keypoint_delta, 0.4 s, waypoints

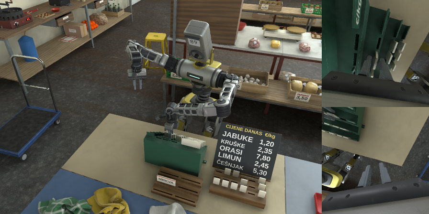R -151 861 1394, -1 100 0, -99 -1 -15, 24. L 59 1088 1186, 0 100 0, 35 0 94, 24. Base. Camera 1235, 0 59 81, 100 0 0

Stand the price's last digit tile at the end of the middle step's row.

R500500500 L514410485501500500501500500 B500500500
